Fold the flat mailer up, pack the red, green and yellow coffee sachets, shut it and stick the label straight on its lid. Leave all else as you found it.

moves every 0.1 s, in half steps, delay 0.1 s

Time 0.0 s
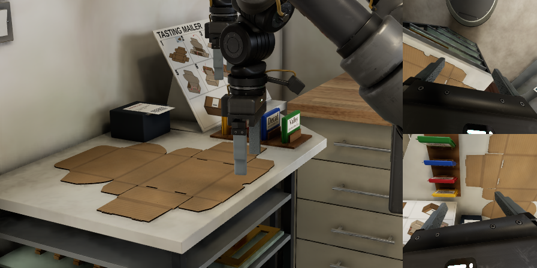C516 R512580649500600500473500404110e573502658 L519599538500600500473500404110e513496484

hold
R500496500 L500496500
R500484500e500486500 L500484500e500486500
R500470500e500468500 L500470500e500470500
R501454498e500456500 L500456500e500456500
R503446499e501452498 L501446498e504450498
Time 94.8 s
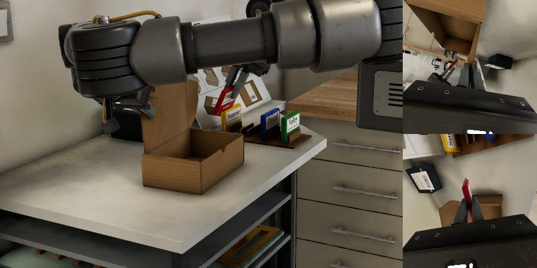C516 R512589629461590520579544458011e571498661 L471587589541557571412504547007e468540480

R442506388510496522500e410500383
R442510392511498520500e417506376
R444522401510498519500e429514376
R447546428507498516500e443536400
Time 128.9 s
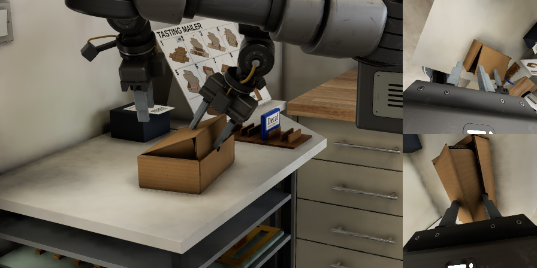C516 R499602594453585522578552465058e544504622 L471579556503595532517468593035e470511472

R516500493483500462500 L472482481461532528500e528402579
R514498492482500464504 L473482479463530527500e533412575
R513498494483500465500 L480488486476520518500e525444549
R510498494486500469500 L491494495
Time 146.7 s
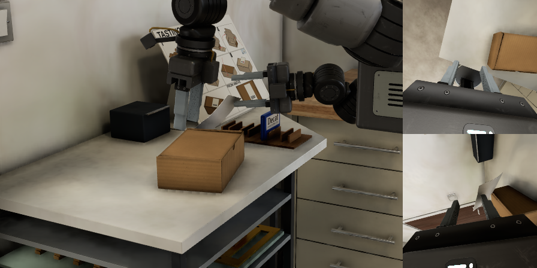C516 R516586632402509516508600497050e624590668 L491582546486599506537500593050e476490492

hold
L499500497
hold
hold
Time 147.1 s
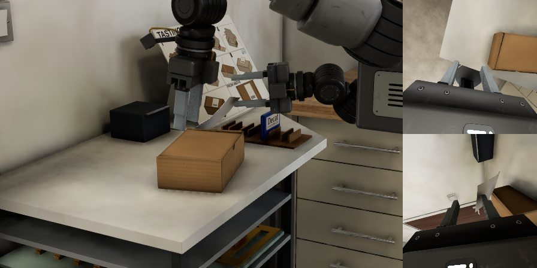C516 R516586632402509516508600497050e624590668 L491582546486599506537500593050e476490492

hold
hold
R501492498500500500475
R500484500500500500460
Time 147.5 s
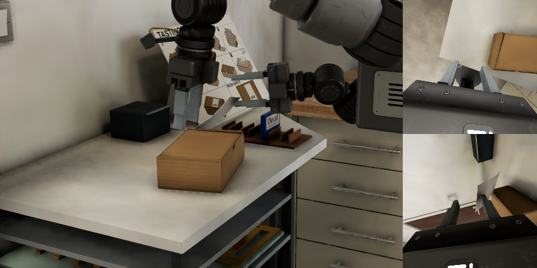C516 R516586632402509516508600497050e624590668 L491582546486599505537500593050e476490491

R500482500500500500460
R500484500500500500466 L499502506500498500485
L494508543500496500500
R500496493 L490512582500494500500e508506578
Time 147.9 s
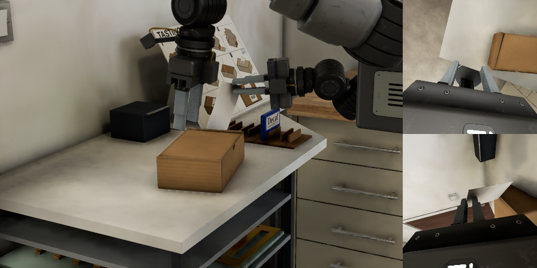C516 R516583632402509516508600497006e624589669 L491582546486599505537500593050e476490492

R492506463500496500500 L486516608498494499500e513510598
R484514428500490500500 L484516611500492500500e517514598
R478516402500486500500 L484518611500492500500
R478516399500488500500 L483516606502492501500
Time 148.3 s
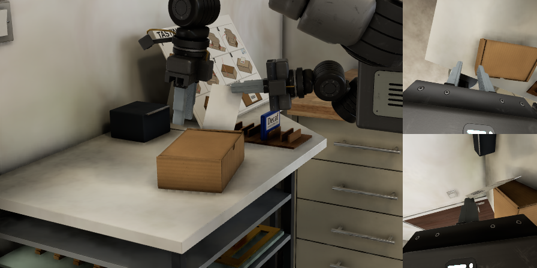C516 R514584625401509513509600497000e620594664 L488585565487599504532501595035e479492509

R481522406500490500500e462550434 L485518605502494501500
R483530421500492500500 L486518603502494501500
R485540438 L494528594502494501500
R488546454 L500536579
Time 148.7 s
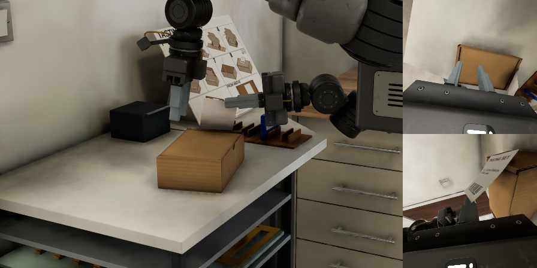C516 R510588606401509506509600498000e612604651 L485589586487599503528501596035e484497528

R495548469 L507544560
R500546484 L508546546
R505542496 L510546543
R507536500 L509544540
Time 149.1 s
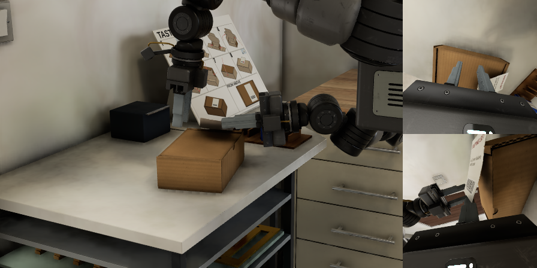C516 R508598599401509506509600498000e613609644 L486597599487599503526500597035e490505541

R506522501 L507530527
hold
hold
R499500497
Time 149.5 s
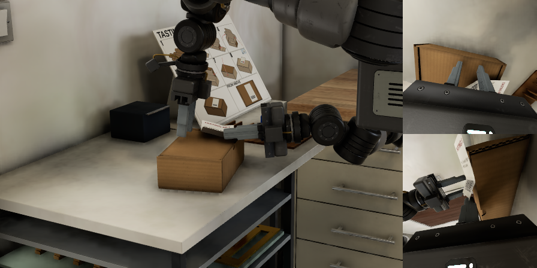C516 R509603600401509505509600498000e615610644 L487603605486599503526500597035e493511546

hold
R500500500
hold
R502498501 L501498503
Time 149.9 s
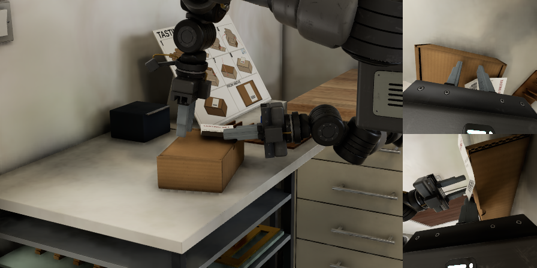C516 R509603599401509505509600498000e615610644 L487603605486599504526500597035e492510546

Re496496507 L501498503
hold
hold
hold
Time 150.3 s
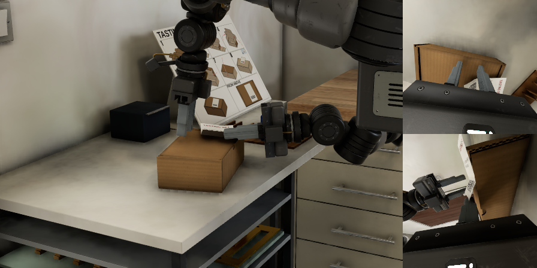C516 R509603599401509505509600498000e614609645 L487603605486599504526500597035e493510547

hold
hold
hold
L489476487
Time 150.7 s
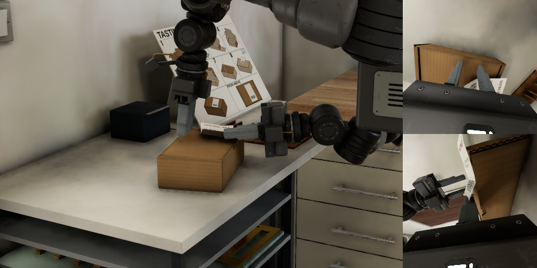C516 R509603599401509505509600498000e614609645 L487603605486599504526500597035e493510547

R500498500 L477450473
R501490498 L473434459e480446454
R499480497 L480436451e481446450
R499470497 L487438442e479448441
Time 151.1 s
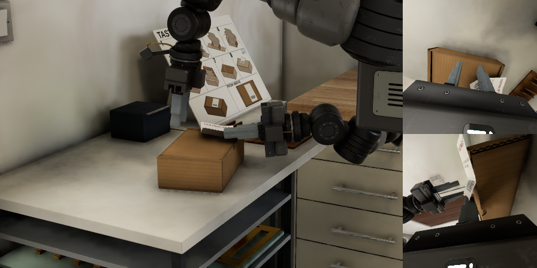C516 R509602599401509505509600498000e614609645 L484595601486599504526500597035e490504541

R500466500 L495440437e479452437
R502460501 L499440435e481454433
R500458500 L499444437e486456436
R500456500 L499464458
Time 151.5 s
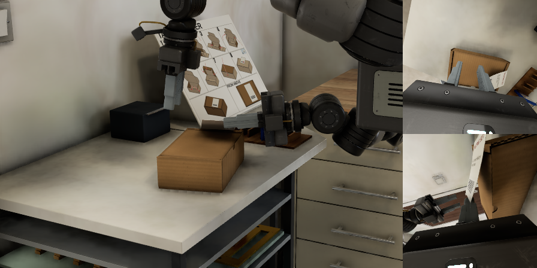C516 R509595599401509505509600498000e612609644 L482583589486599504526500597035e486494528

R500460500
R500474500
hold
hold
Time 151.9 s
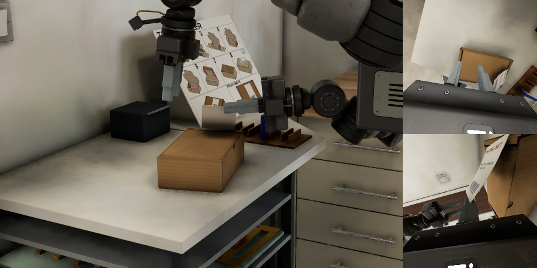C516 R509588599401509505509600498000e609609643 L482578583486599504526500597035e485490523

hold
hold
R500500500
hold
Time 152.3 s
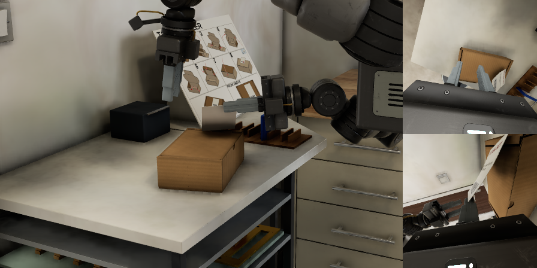C516 R509588599401509506509600498000e609609642 L482578583486599504526500597035e485490523

hold
hold
R498498496503490499500
R491496495504482498500
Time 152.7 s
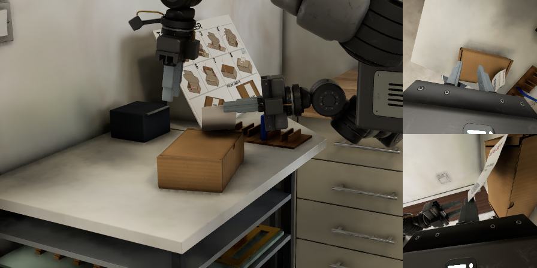C516 R509588599401509506509600498000e609609643 L482578584486599504526500597035e485491523

R488496497502474497500
R489496496500470496500
R492496498501466494500
R493498496502462492500
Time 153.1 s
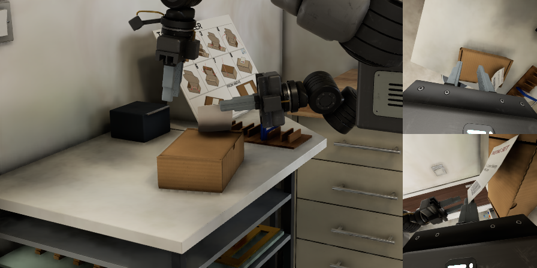C516 R507587598401510490510599501000e607596659 L482578584486599504526500597035e485490523

R494498499502458492500e489364591
R493498500503456490500
R494500503503454490500
R495500504503452490500
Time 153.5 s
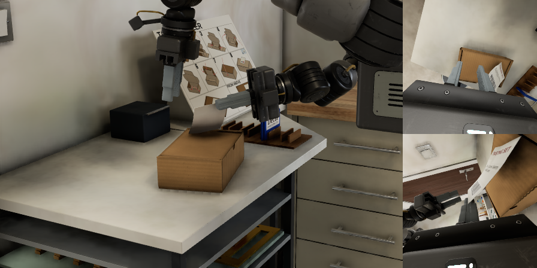C516 R505586598408515465514599506000e605572676 L482578583486599504526500597035e485491523

R499500506505452491500
R501498505505454491500
R506500506507454492500
R505500507507456492500
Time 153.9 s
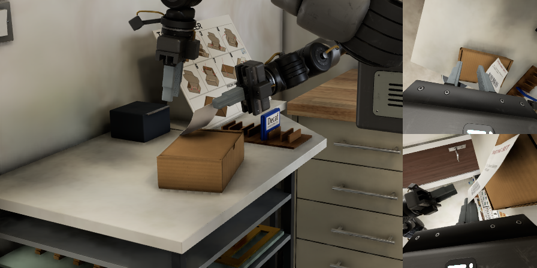C516 R505586599424521438516598514000e604557682 L482578584486599504526500597035e485491523

R504500509506458494500
R502500508506460494500
R504500509506462497500
R504500509506466497500
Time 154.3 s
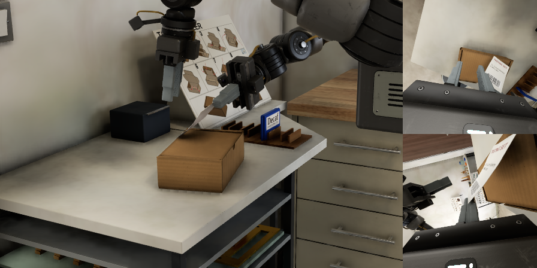C516 R506586601446527420515596522000e599549682 L482578584486599504526500597035e485491523

R505500512506472497500
R503498511504476498500
hold
R501500503500494500500
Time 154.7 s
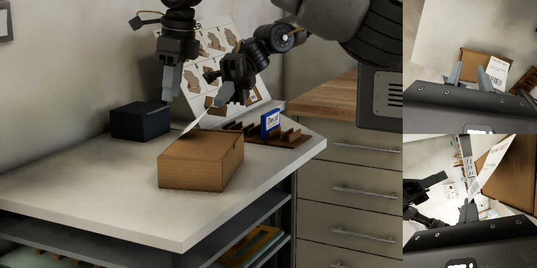C516 R507586603464531412511595528000e593544681 L482578584486599504526500597035e485490523

hold
hold
hold
hold
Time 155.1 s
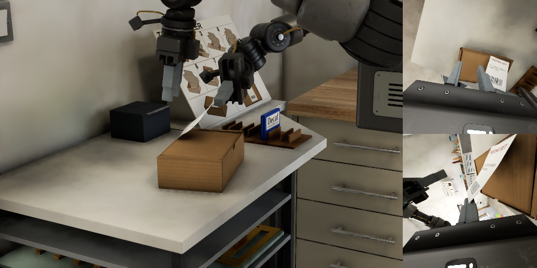C516 R507586604467531411511595529000e592543680 L482578584486599504526500597035e485491523

hold
R499500497
hold
hold
